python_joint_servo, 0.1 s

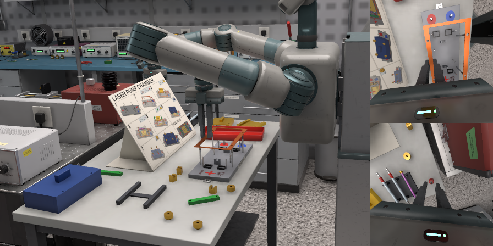R joints 104 32 -118 52 -68 82 -44, 775 -387 82, 0 0 -100, 86 -52 0, 28. L joints 116 23 -107 135 -77 70 14, 390 65 104, 0 1 -100, -100 2 0, 13. Torso joints 640. Base. Camera -103 1553 633, 34 -89 -29, -94 -34 -5
right.servo_j([1.812, 0.565, -2.055, 0.908, -1.191, 1.428, -0.761])
right.gripper.move(0.028)
left.servo_j([2.021, 0.405, -1.859, 2.350, -1.337, 1.222, 0.248])
left.gripper.move(0.013)
torso.move(0.640)
base.move(0.000, 0.000, 0.000)

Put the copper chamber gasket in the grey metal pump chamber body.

left.servo_j([2.010, 0.405, -1.868, 2.353, -1.352, 1.219, 0.253])
left.gripper.move(0.007)
